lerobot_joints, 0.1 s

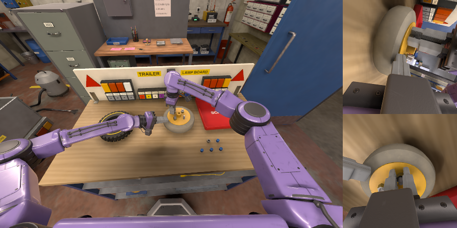R joints 93 7 86 57 -51 -108 13, 600 -16 72, 0 0 -100, 94 -33 0, 16. L joints 80 53 80 109 -49 -13 41, 538 27 67, 37 -85 -36, 14 -33 93, 0. Torso joints 734. Base. Head -1 48. Camera 128 -1 569, 67 -1 -74, -1 -100 0
{"right_j1.pos": 93.4, "right_j2.pos": 6.8, "right_j3.pos": 85.9, "right_j4.pos": 56.6, "right_j5.pos": -50.9, "right_j6.pos": -107.7, "right_j7.pos": 13.2, "right_grip.pos": 17, "left_j1.pos": 80.2, "left_j2.pos": 53.1, "left_j3.pos": 80.4, "left_j4.pos": 108.7, "left_j5.pos": -48.8, "left_j6.pos": -12.6, "left_j7.pos": 40.7, "left_grip.pos": 0, "t1.pos": 734.4, "forward.pos": 0.0, "left.pos": 0.0, "turn_left.pos": 0.0, "pan.pos": -0.8, "tilt.pos": 48.1}

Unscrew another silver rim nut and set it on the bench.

{"right_j1.pos": 90.0, "right_j2.pos": 7.4, "right_j3.pos": 91.7, "right_j4.pos": 57.8, "right_j5.pos": -54.7, "right_j6.pos": -111.5, "right_j7.pos": -16.7, "right_grip.pos": 0, "left_j1.pos": 80.2, "left_j2.pos": 52.7, "left_j3.pos": 79.7, "left_j4.pos": 108.0, "left_j5.pos": -49.0, "left_j6.pos": -12.7, "left_j7.pos": 40.8, "left_grip.pos": 0, "t1.pos": 735.7, "forward.pos": -0.1, "left.pos": 0.0, "turn_left.pos": 0.0, "pan.pos": -0.8, "tilt.pos": 48.0}
